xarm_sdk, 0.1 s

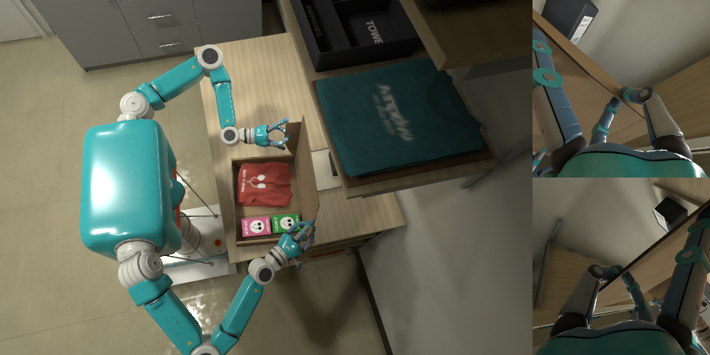R 569 -234 226, 87 50 0, -50 87 0, 1, tips 0 -5 122, 99 0 106, 0 9 122, -101 0 104. L 569 117 228, 99 -15 0, 15 99 0, 0, tips 0 6 122, 98 0 106, 0 -4 119, -98 0 106. Base. Camera 376 -457 1226, 7 39 -92, 98 -19 0
right.set_servo_cartesian([569.3, -234.4, 226.3, -142.2, 89.7, -112.2])
right.set_gripper_position(5)
right.move_thumb(0.0, -5.1, 121.5)
right.move_index(99.1, 0.0, 105.7)
right.move_middle(0.0, 9.0, 122.2)
right.move_ring(-101.2, 0.0, 103.6)
left.set_servo_cartesian([569.2, 116.7, 227.6, -123.6, 89.7, -132.0])
left.set_gripper_position(0)
left.move_thumb(0.0, 6.1, 122.5)
left.move_index(98.1, 0.0, 106.5)
left.move_middle(0.0, -4.1, 118.9)
left.move_ring(-98.2, 0.0, 106.3)
base.move(0.0, 0.0, 0.0)

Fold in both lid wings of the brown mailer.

right.set_servo_cartesian([569.6, -234.3, 226.7, -134.3, 89.6, -104.6])
right.set_gripper_position(0)
right.move_thumb(0.0, 7.4, 112.7)
right.move_index(100.7, 0.0, 103.2)
right.move_middle(0.0, 7.2, 121.7)
right.move_ring(-100.8, 0.0, 103.0)
left.set_servo_cartesian([568.5, 116.1, 227.7, -121.5, 89.7, -130.0])
left.move_thumb(0.0, -15.9, 104.5)
left.move_index(98.2, 0.0, 106.4)
left.move_middle(0.0, 8.3, 110.8)
left.move_ring(-98.1, 0.0, 106.4)
